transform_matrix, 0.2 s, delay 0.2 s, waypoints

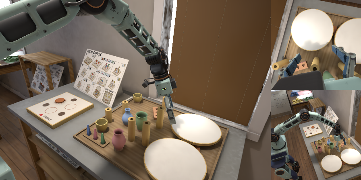R 691 -160 103, 15 -30 -94, -87 -49 2, 125. Base. Camera 55 -403 539, 73 52 -44, 59 -81 2
matrix: 0.467 -0.872 0.150 0.691 -0.820 -0.490 -0.296 -0.160 0.332 0.016 -0.943 0.103; gripper: 0.125
base: 0.000 0.000 0.000

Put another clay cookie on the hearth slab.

matrix: 0.465 -0.872 0.155 0.692 -0.818 -0.490 -0.301 -0.164 0.338 0.013 -0.941 0.087
